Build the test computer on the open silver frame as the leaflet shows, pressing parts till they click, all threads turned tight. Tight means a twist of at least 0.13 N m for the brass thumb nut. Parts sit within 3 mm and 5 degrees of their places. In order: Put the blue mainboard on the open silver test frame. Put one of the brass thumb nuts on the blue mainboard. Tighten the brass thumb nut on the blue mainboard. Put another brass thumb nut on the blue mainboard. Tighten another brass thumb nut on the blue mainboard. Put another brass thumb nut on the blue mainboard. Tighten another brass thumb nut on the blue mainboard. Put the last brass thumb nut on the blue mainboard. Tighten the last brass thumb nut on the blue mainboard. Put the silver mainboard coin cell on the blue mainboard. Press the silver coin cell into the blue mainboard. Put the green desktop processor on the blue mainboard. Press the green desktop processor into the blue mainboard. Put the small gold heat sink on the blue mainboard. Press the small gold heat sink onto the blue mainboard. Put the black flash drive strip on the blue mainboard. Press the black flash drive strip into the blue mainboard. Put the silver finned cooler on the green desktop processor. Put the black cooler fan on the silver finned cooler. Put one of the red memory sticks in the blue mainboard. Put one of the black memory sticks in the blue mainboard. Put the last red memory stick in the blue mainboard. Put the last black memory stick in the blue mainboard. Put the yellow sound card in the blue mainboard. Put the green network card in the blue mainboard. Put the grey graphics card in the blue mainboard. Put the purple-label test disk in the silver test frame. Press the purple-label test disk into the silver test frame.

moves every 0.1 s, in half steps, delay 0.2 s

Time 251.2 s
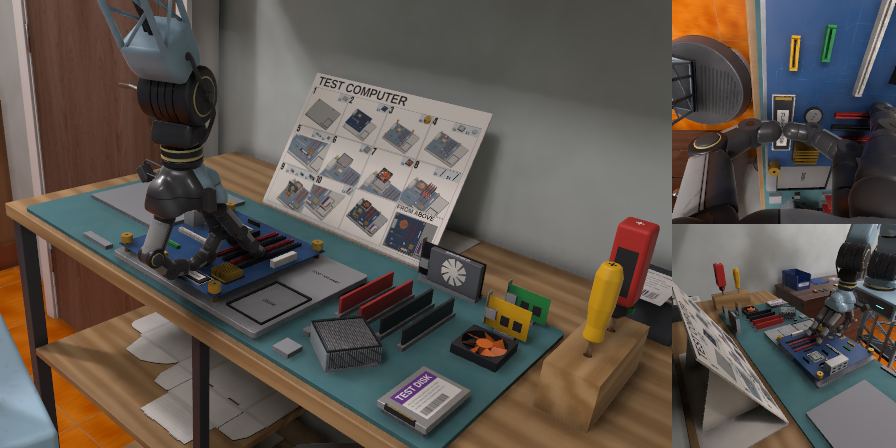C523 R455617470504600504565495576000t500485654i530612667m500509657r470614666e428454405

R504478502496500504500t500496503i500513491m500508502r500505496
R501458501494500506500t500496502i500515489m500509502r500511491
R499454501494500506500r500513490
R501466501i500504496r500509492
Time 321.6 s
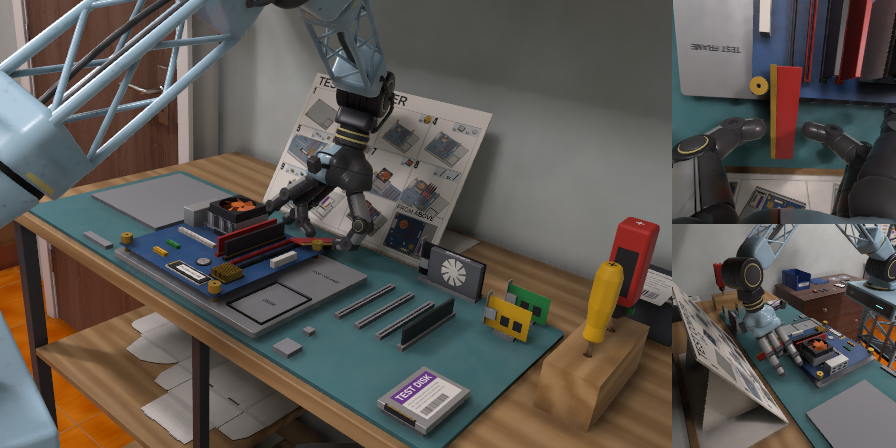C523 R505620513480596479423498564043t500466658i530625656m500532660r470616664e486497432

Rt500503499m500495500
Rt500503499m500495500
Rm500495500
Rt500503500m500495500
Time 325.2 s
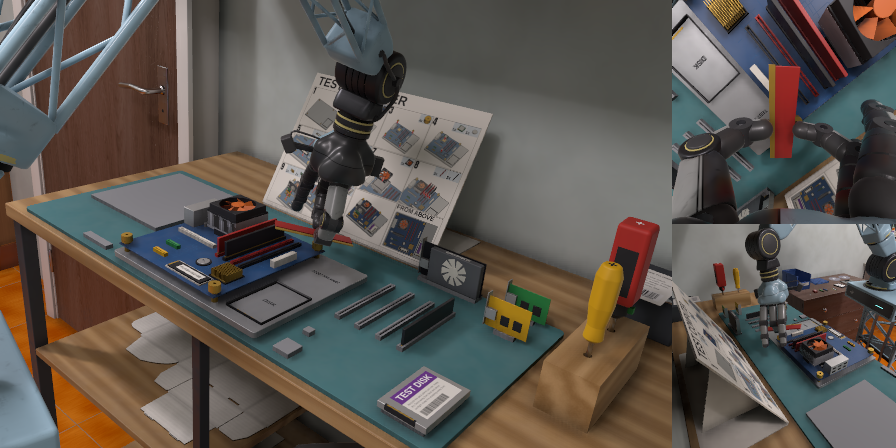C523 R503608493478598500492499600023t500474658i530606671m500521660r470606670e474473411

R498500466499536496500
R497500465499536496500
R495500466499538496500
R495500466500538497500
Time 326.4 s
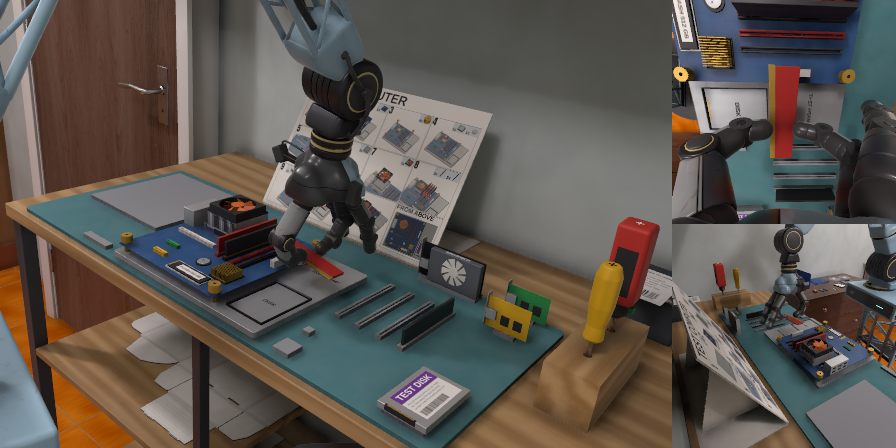C523 R500608471491599510570499571023t500474658i530606671m500521660r470606670e456459399

R497500467497538497500
R497500467496538498500
R497500467496536498500
R495502466496536498500
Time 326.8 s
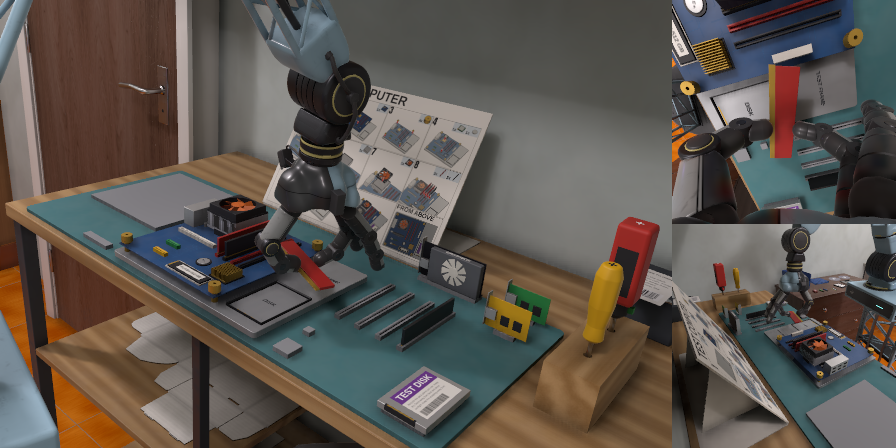C523 R500608464496599510587499549023t500474658i530606671m500521660r470606670e450456397

R498500466496538498500
R497500467496538498500
R497500467496536498500
R495500466496536498500
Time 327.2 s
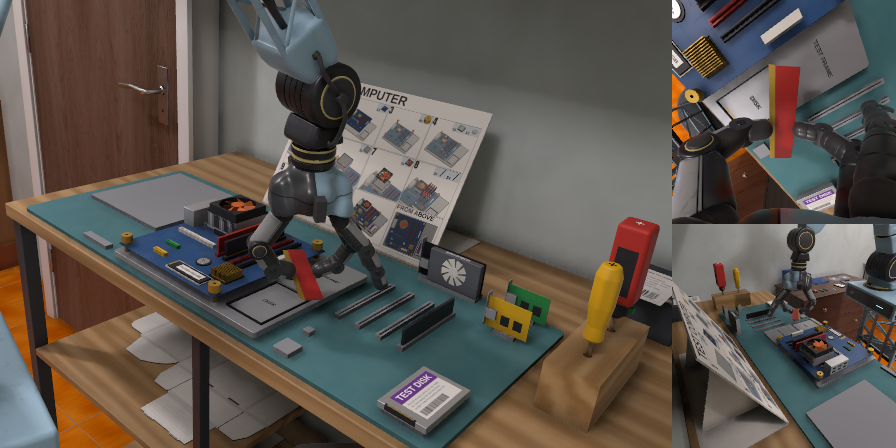C523 R499608457499600508597499522023t500474658i530606671m500521660r470606670e445454396

R497500467497538500500
R497502467496538501500
R498500469496536501500
R497500467496536501500
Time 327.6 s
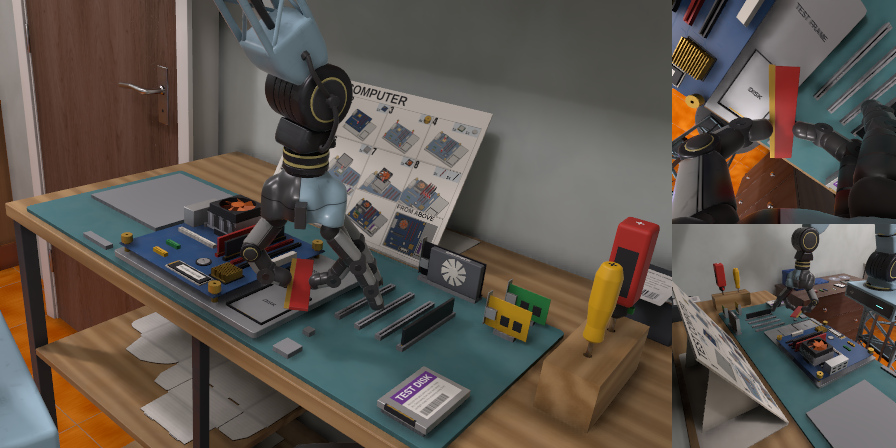C523 R498609449502600506600499494023t500474658i530606671m500521660r470606670e441453394

R497500467494538500500
R498500466494538500500
R497502467496536501500
R497502467497536503500
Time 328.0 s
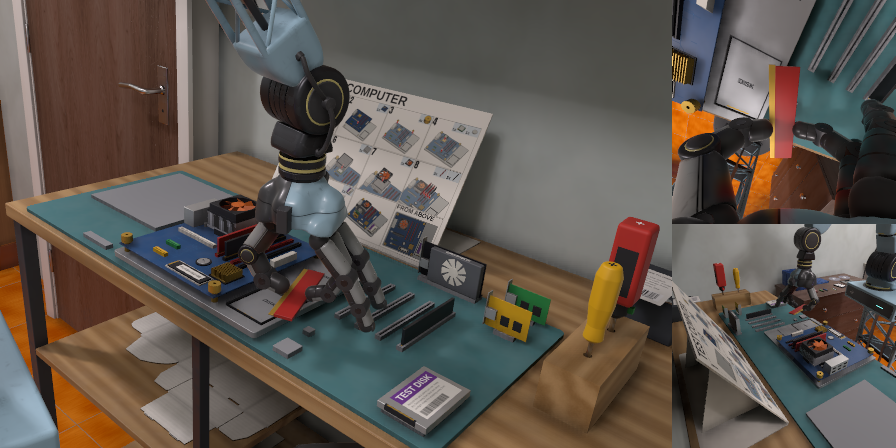C523 R498609442502600502594498466023t500474658i530606671m500521660r470606670e438452393

R498508472497534500500
R498514474497530500500
R498528480499520501500
R500538486499514501500
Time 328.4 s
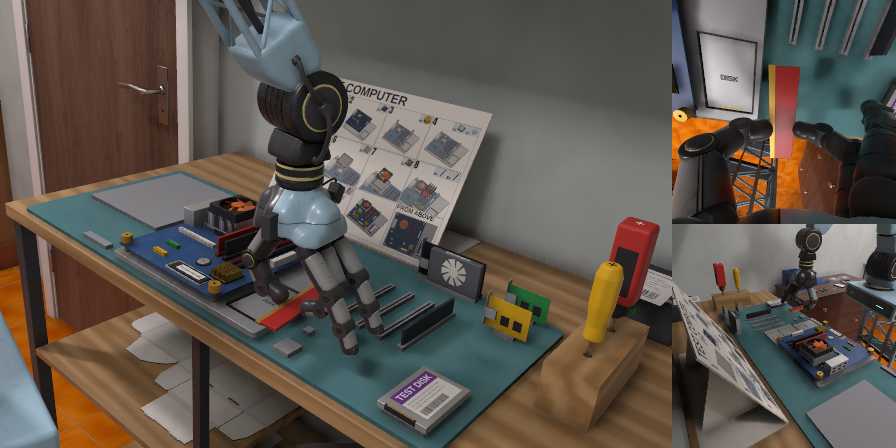C523 R497610436502600499582498443023t500474658i530606671m500521660r470606670e437451392

R502536493
R500524500
R499512499
hold
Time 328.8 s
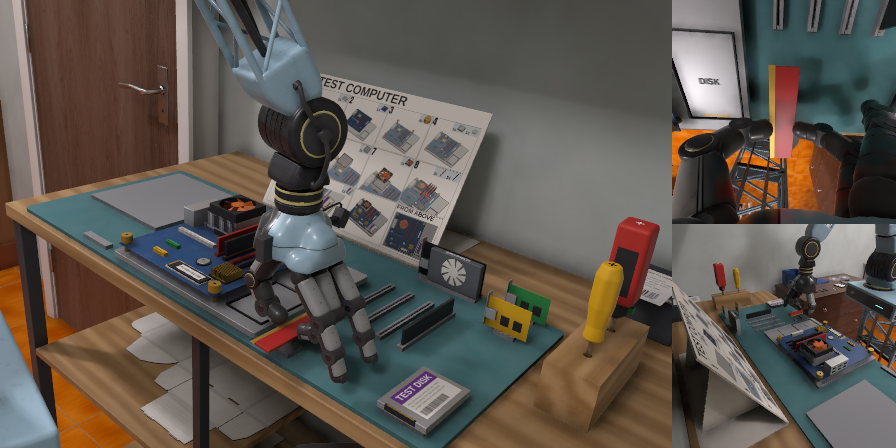C523 R497617433501600498577498436023t500474658i530606671m500521660r470606670e440453396

hold
hold
R500508503500502497500t500503499m500494497
R500516503499502496500
R499518501
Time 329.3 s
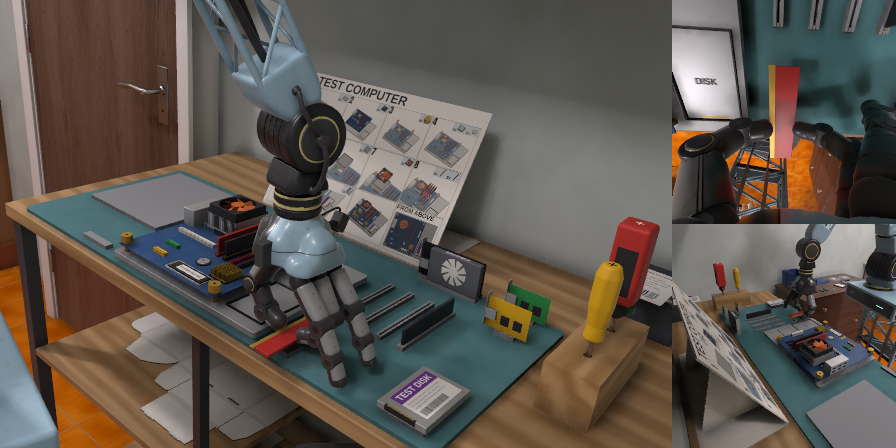C523 R497618433501600498577498436023t500474658i530606671m500521660r470606670e441454397

R499514499
hold
R499506499
hold
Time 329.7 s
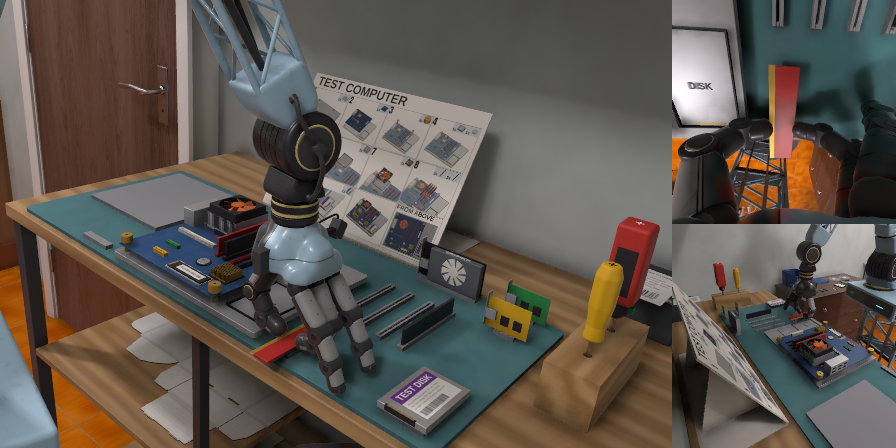C523 R497621434503600498576497435023t500474658i530606671m500521660r470606670e442455400

hold
R500500500500500500500
hold
hold
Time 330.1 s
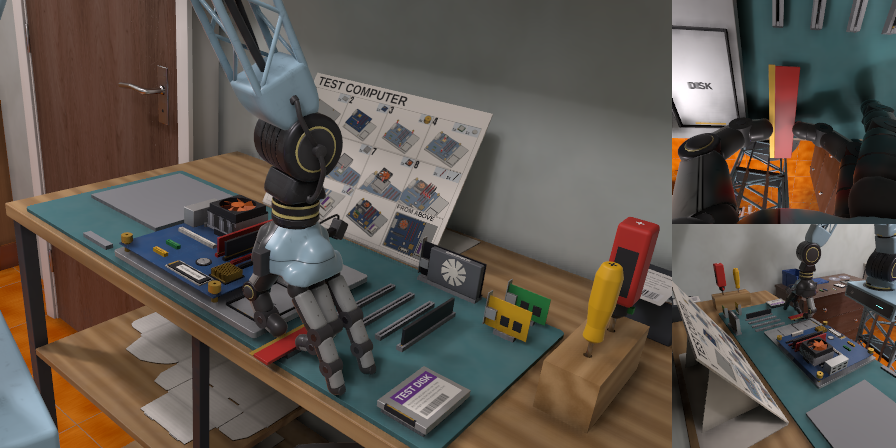C523 R497621433502600499576498435023t500474658i530606671m500521660r470606670e443455399

hold
hold
R500500500
hold
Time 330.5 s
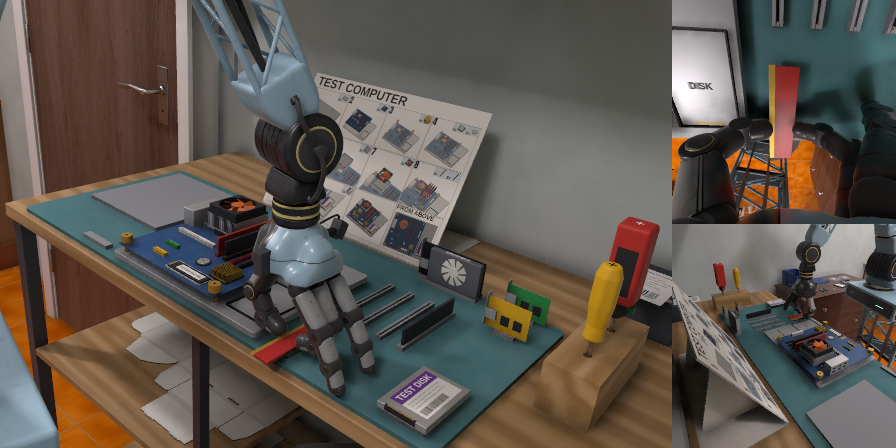C523 R497621434502600499576498435023t500474658i530606671m500521660r470606670e443455399

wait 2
Rt500501500m500497499
R499504499499500499500t500501500m500499500
Rt500499500m500501500
hold
R499504499499500499500t500498500m500502500
Rt500497500m500502500
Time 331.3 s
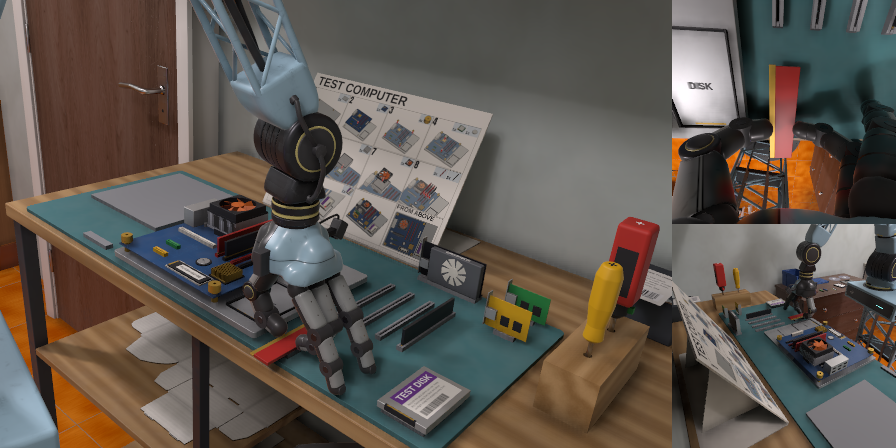C523 R497621434502600499576497435024t500474658i530606671m500521660r470606670e443455400

Rt500493501i500501499m500506500r500501499
Rt500488501i500510494m500509500r500510494
Rt500484503i500514490m500510500r500514491
Rt500483503i500513490r500514490
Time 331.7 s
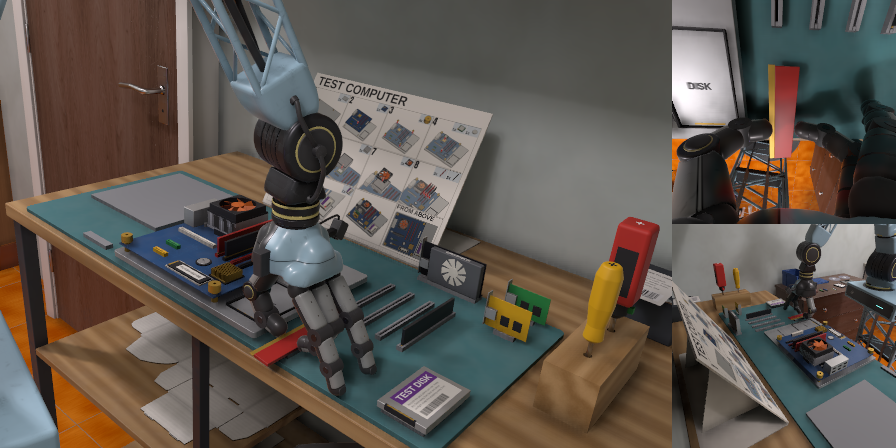C523 R497621433502600499576497435029t500473657i530606670m500525660r470607670e443455400

Rt500484503i500505496r500509493
Rt500487502i500505495r500505495
Rt500490502r500503497
Rt500492501i500505496
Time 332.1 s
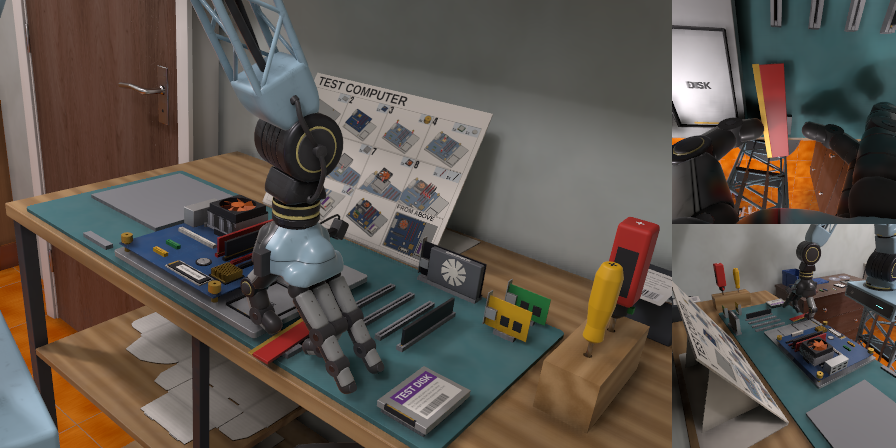C523 R497621433502600499576498435048t500462658i530617663m500533660r470623659e443455399

Rt500493501i500503497
Rt500494501
Rt500495502i500505496
R497504503i500510491
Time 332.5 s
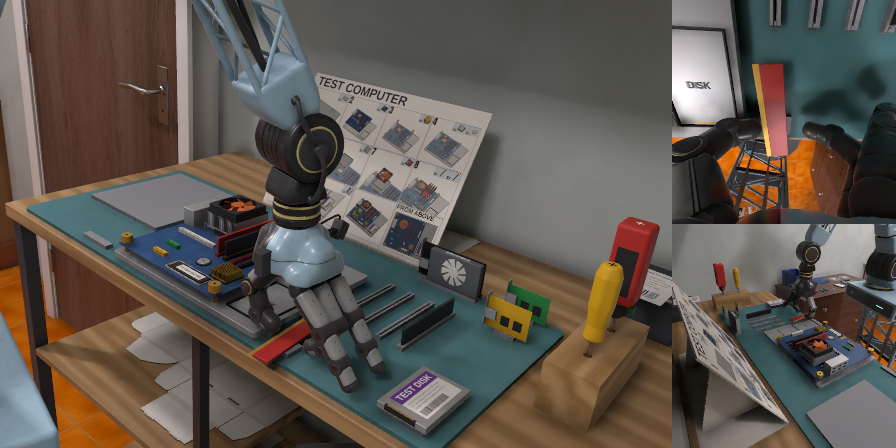C523 R497621433502600499576498435050t500460657i530618663m500533660r470624657e443455399

Rt500496503i500510491
R497500503t500495505i500505496m500502501
R497490503t500495506i500504497
R497476503i500502498
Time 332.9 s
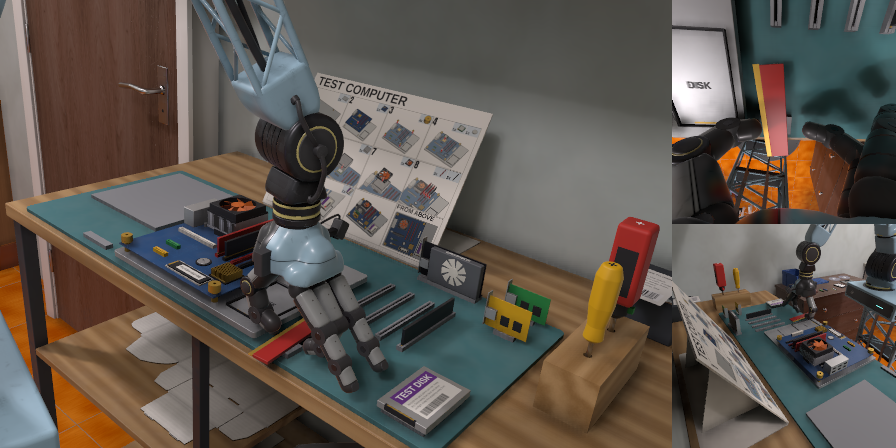C523 R497621433502600499576498435050t500461657i530623659m500533660r470624657e443455399

R499464501499500501500t500498503
R500462500500500503500t500504498
R501472499t500506497i500502498
R500484500t500506496
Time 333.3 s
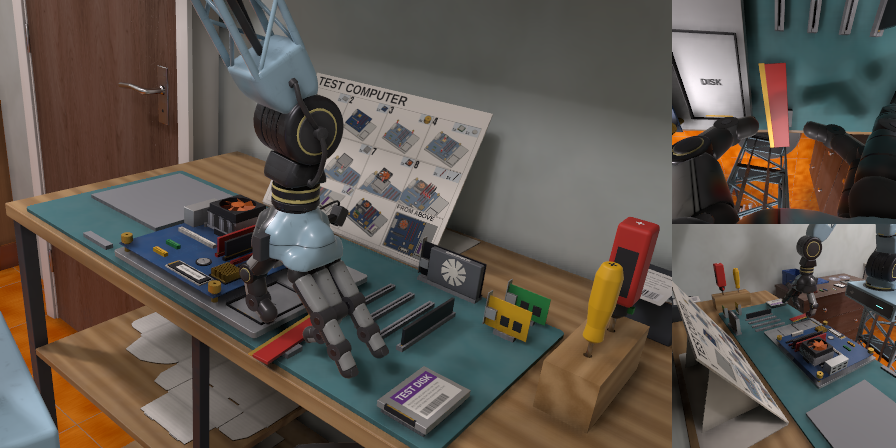C523 R496615434502600498576498435056t500456663i530623659m500535661r470624657e440453396

hold
Rt500501499
Rt500501500
hold
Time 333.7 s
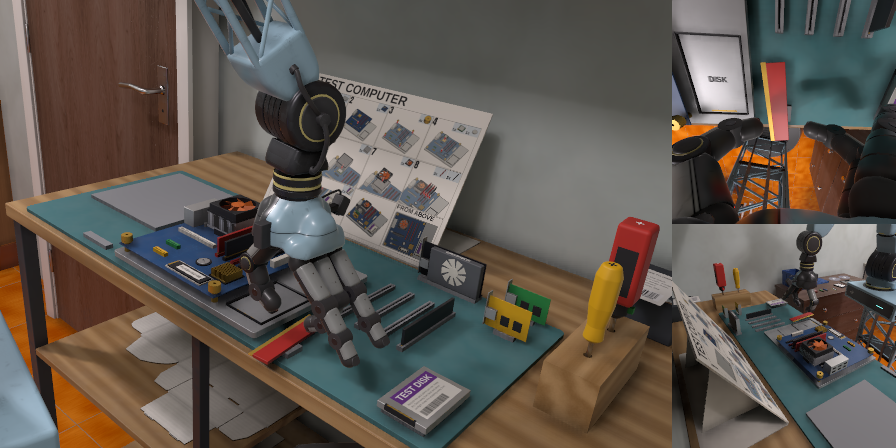C523 R496612433501600498576498435050t500462659i530623659m500535661r470624657e437452393

Rt500498503m500503503
Rt500487512m500514511
Rt500469518m500534518
Rt500458515m500544514
Rt500459506m500538505
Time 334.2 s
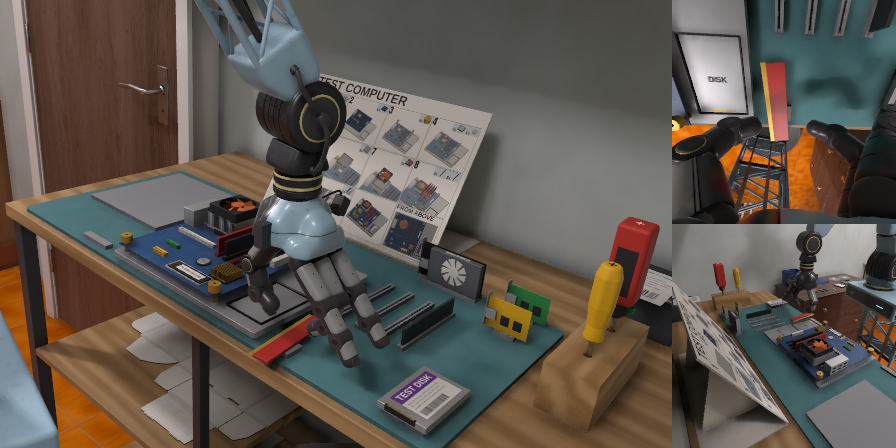C523 R496612433501600498576498435065t500456666i530623659m500544669r470624657e437452393

Rt500473500m500523499
Rt500485498
hold
Rt500498499
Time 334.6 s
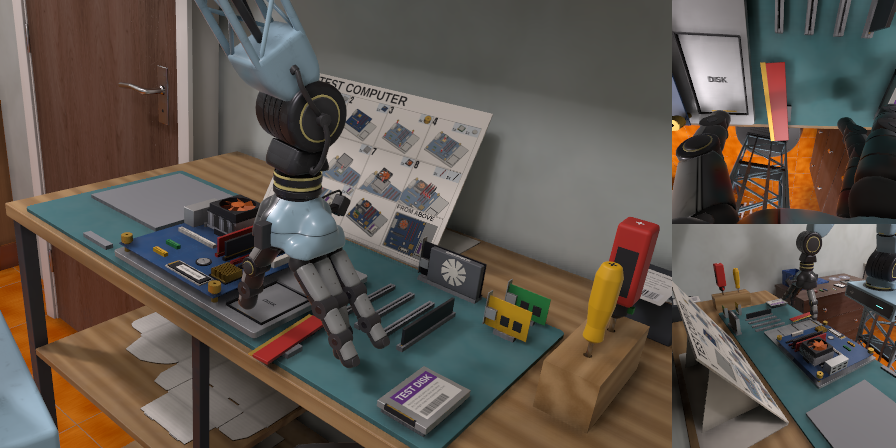C523 R496612433501600498576498435152t500411677i530623659m500589678r470624657e437452393

R500494500t500503499i500502498m500496500
R500486500t500505499m500495500
R500482500500506500500m500495500
R501488501501516501500t500504500m500496500
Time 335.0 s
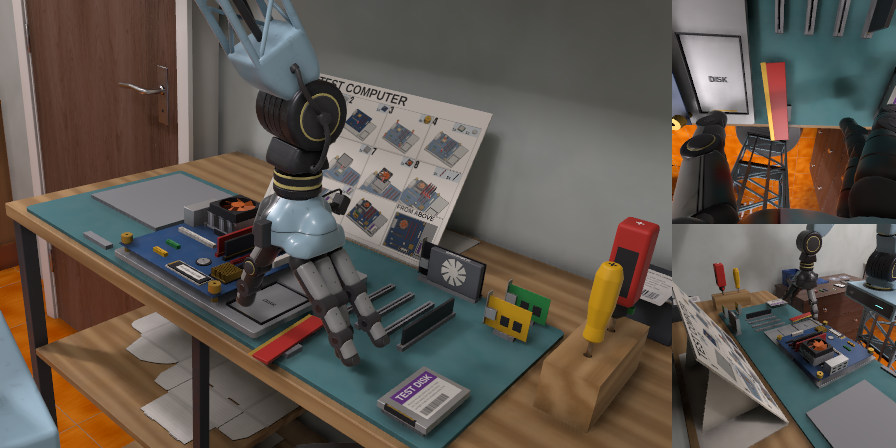C523 R496611433501600498576498435152t500410676i530622659m500588678r470624657e437452393

R501496501501530501500t500502501i500502498m500495501r500499501
R501502501501546501500t500501500i500503497m500499500r500501500
R501506501501556501500t500501500m500498500
R501508501501562501500t500504501i500502498m500494502r500497503
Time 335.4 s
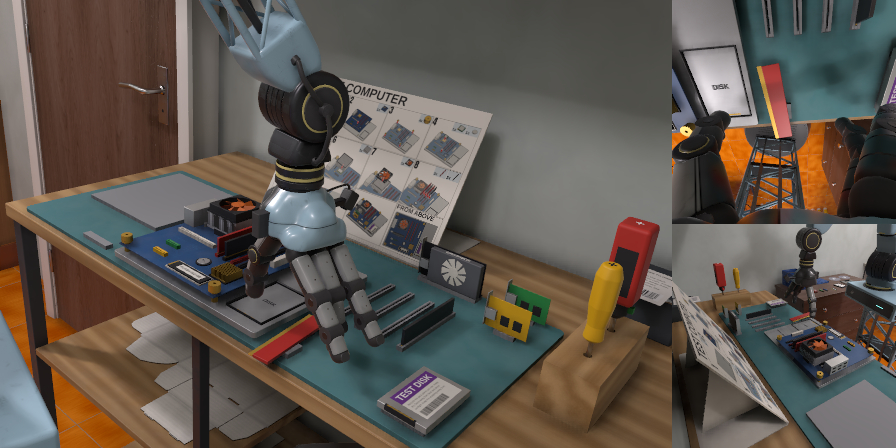C523 R497609434500600499564499423146t500414676i530621660m500582679r470624657e436451392

R501508501500566500500t500499500i500504497m500500499r500499500
R500508503500566500500t500500499i500505496m500502499r500500499
R501508504503566500500i500504496r500502498
R501508504503566500500
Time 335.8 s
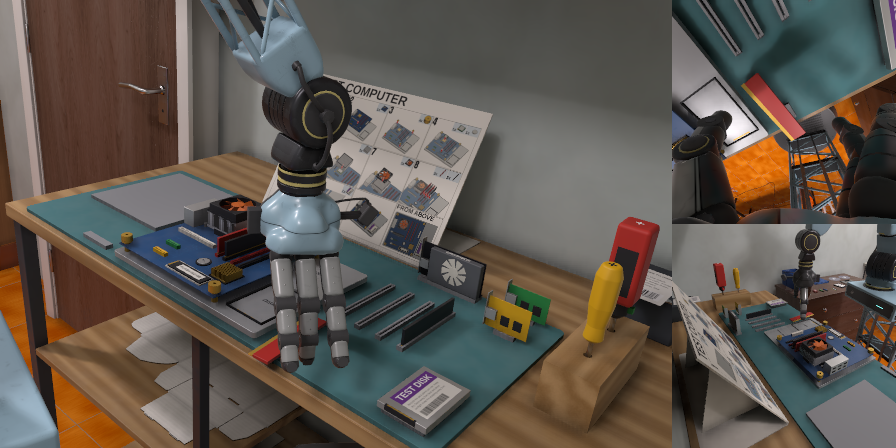C523 R497611434500600500521500402142t500415677i530622659m500580679r470622659e436452395

R501508501501564499500i500501499
R500508503500560500500i500504496
R500506503500552500500
R501504501501542499500i500504497
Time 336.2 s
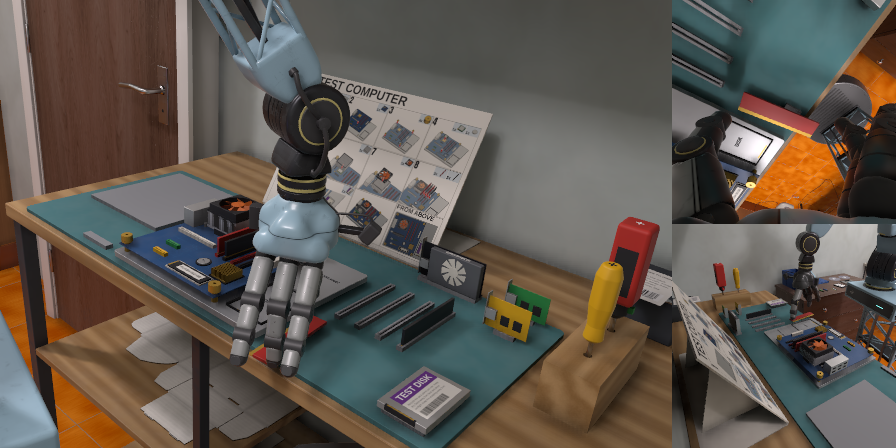C523 R497613435500600501472501404144t500415676i530622660m500582678r470625657e435452398

R500504500501530499500
R500502500500520500500i500502498
R501502501500510500500
hold
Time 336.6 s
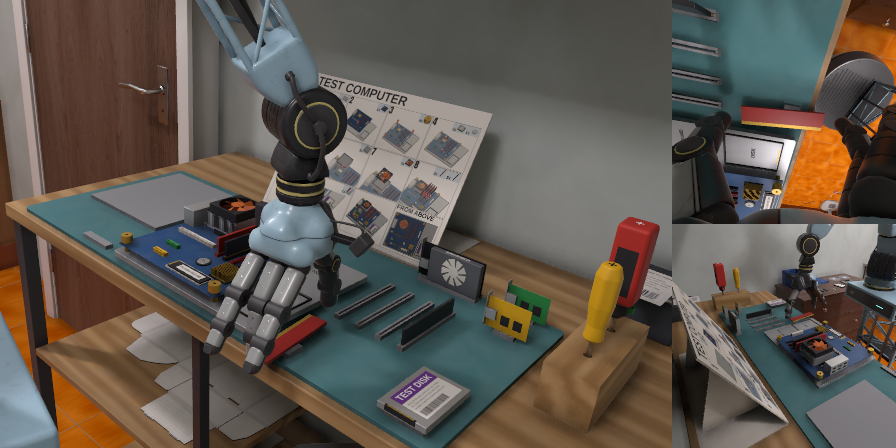C523 R497614435501600501445502416144t500415675i530625657m500582678r470625657e434453401

hold
hold
R500506500
R500514500499500501500
R500520500
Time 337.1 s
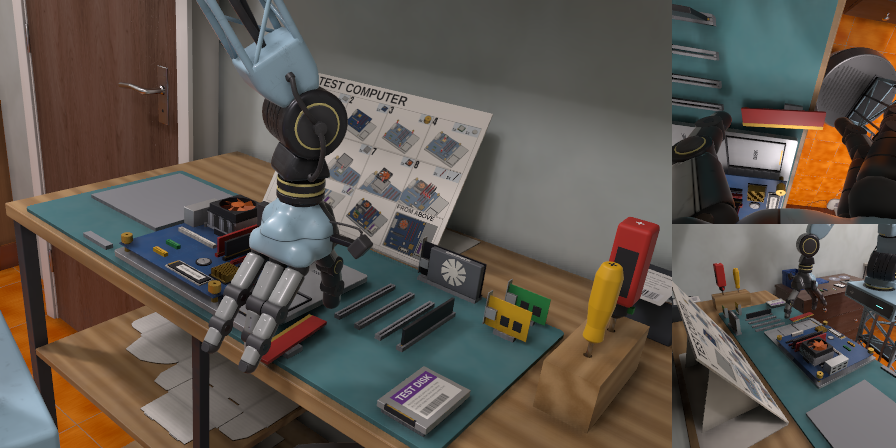C523 R497614436501600501443502418144t500415675i530625656m500582678r470625657e434453401

R500522500
R499520499
R500514500
hold
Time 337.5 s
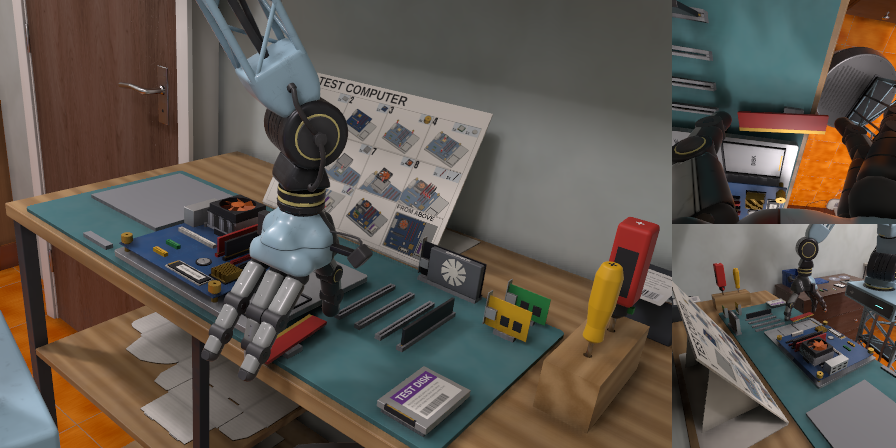C523 R497618435500600501443501418144t500415675i530625656m500582678r470625657e436455405

hold
R500500500
hold
hold
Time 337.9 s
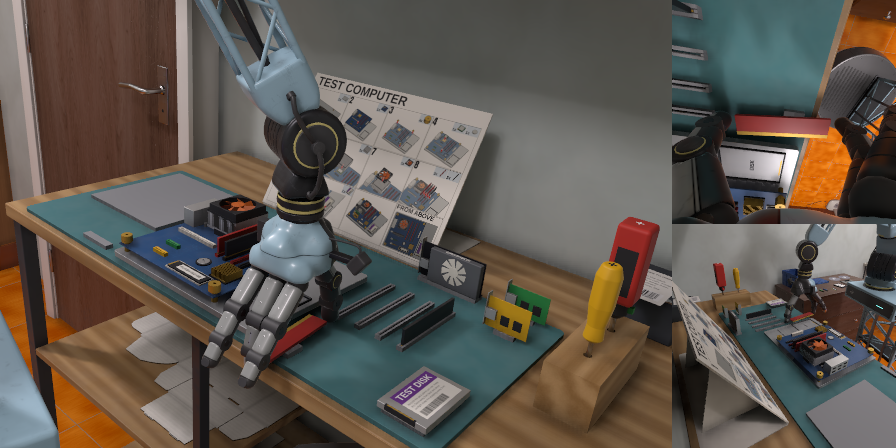C523 R497620436500600501443501418144t500415675i530625656m500582678r470625657e437456406

hold
Rt500504500m500496500
Rt500506500m500495500
Rm500495500
Rm500495500
Rt500502500m500495500
Rt500502500m500495500
Rt500503500m500495500
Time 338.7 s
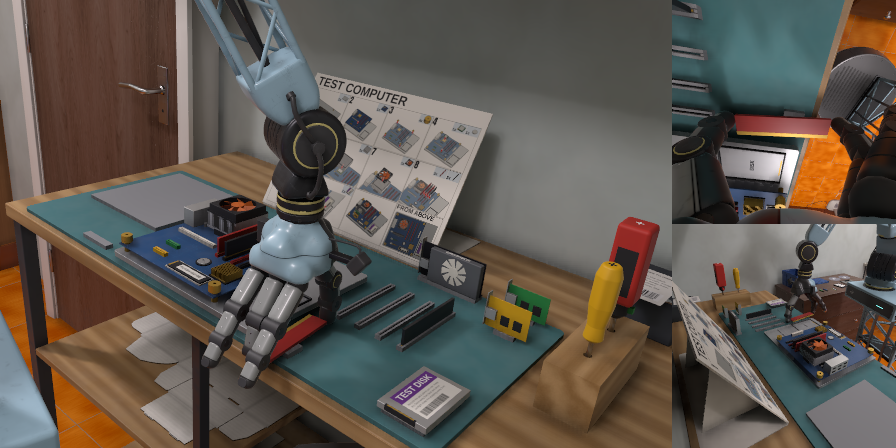C523 R497620436500600501443501418132t500421676i530625656m500575678r470625657e437456406

Rt500501501i500499501m500497501
Rt500504502i500496504m500492502r500496503
Rt500507502i500493506m500487502r500493506
Rt500508502i500493506r500493506
Rt500509501i500492506m500486501r500492506
Ri500492506r500492506
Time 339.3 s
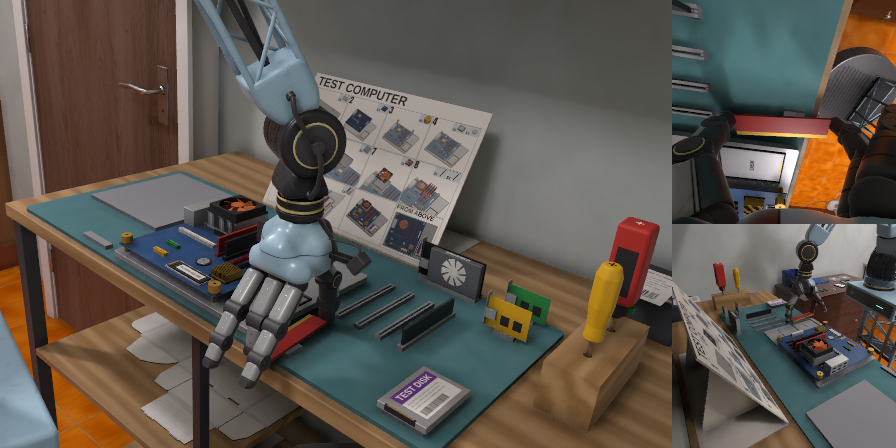C523 R497620436500600501443501418127t500422676i530622659m500572678r470621659e437456406

Ri500492506r500492506
Ri500492505r500492505
Ri500492505r500492505
Ri500492505r500492505
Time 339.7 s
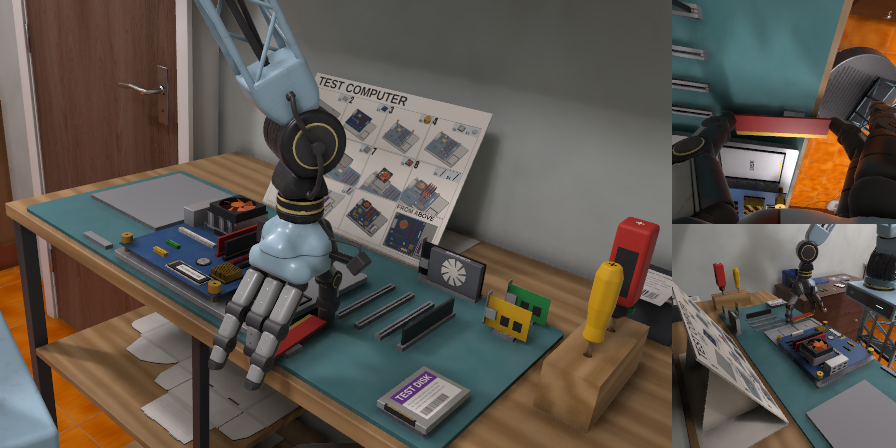C523 R497620436500600501443501418126t500422676i530613667m500572678r470612667e437456406

R500496500t500507501i500492504m500488501r500492505
R500488500i500494503m500489501r500491504
R500478500t500506501i500496502m500490501r500494503
R499472499i500495502r500496502
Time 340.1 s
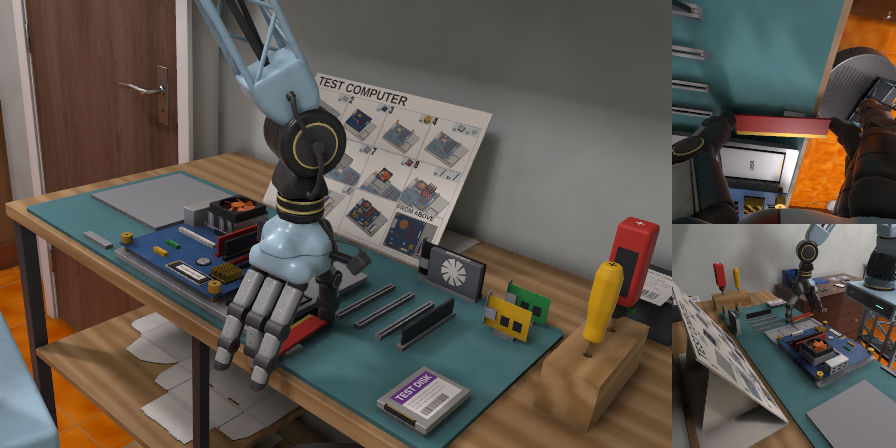C523 R497619436500600501443501418126t500422676i530603673m500572678r470603673e437455406

R499472499499498499500i500496502m500490501r500498501
R501478499497500497500t500506502m500491501r500499500
R503486497496502496500i500501500r500501499
R504496496492502491500m500492501
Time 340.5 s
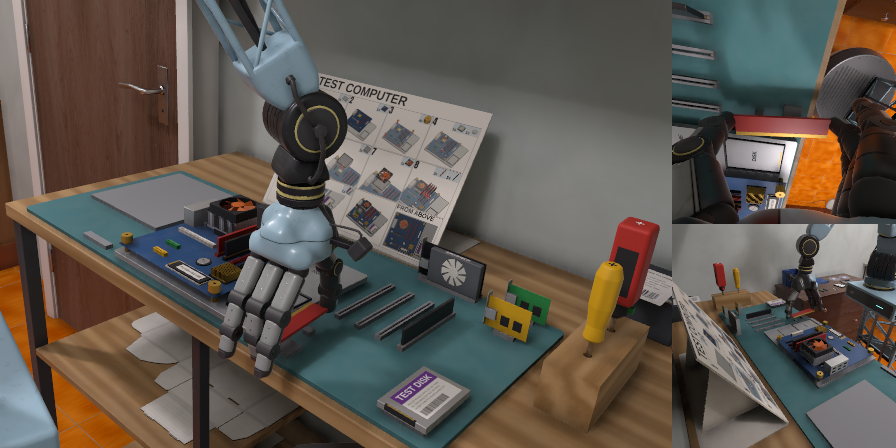C523 R497614435501600501444501417127t500422675i530597676m500572678r470596676e434453402

R506502492489502486500
R506504492488504481500t500506501i500501499r500502499
R507504490488504481500i500501499
R507504493489504486500
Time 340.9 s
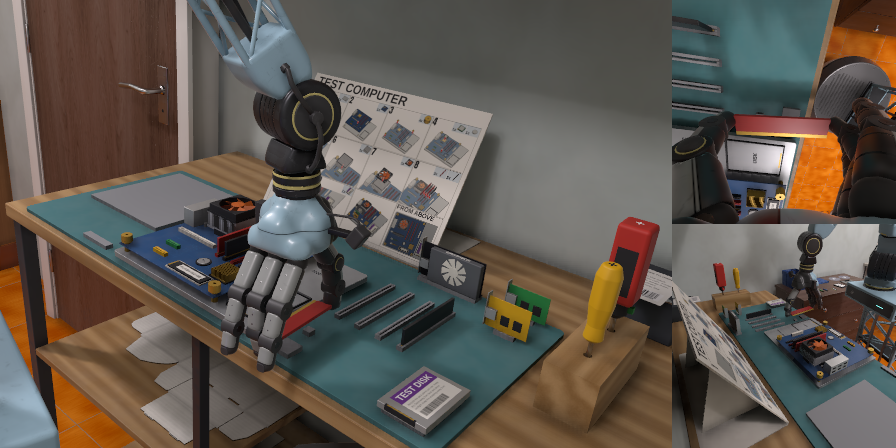C523 R498613434507600495443500418127t500422676i530598675m500572678r470597675e430453403

R506504494489502488500t500505501
R504506493490502490500e466514543
R503504494492502488500e453518553
R504504496490502487500e443524562
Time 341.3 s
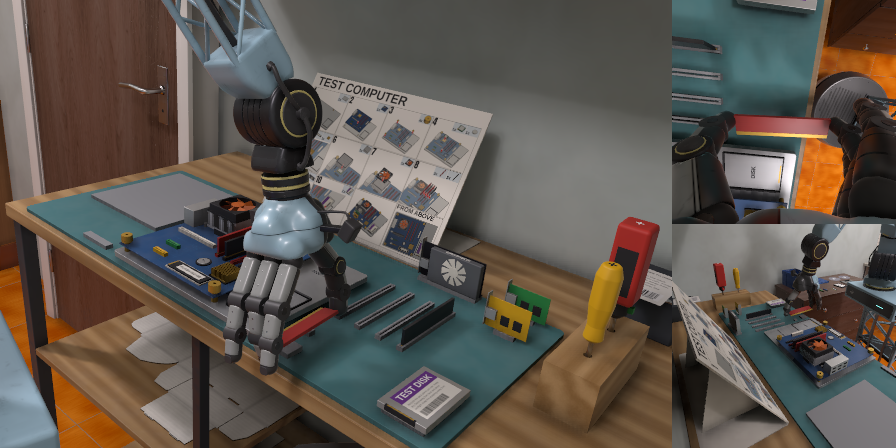C523 R500613432518598487441500420127t500422676i530598675m500572678r470598674e425454408

R507502493488504484500e437530570
R509504492488504484500e434538573
R506504492488504484500e431544576
R507504490486504483500i500501499r500502500e429552576
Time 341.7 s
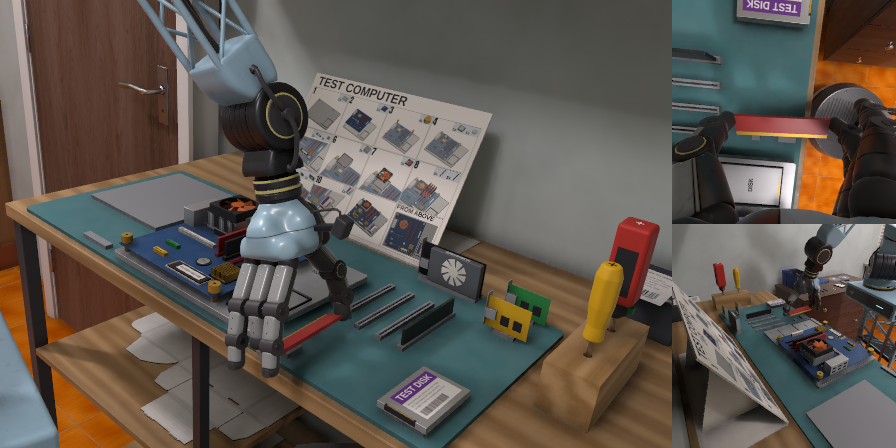C523 R501614431526594480439500421127t500422676i530599675m500572678r470598674e414459421

R507504493488502484500e436552569
R506506494488502487500e446550559
R506506494490502490500e458542548
R503508497493502493500r500501499e468536539
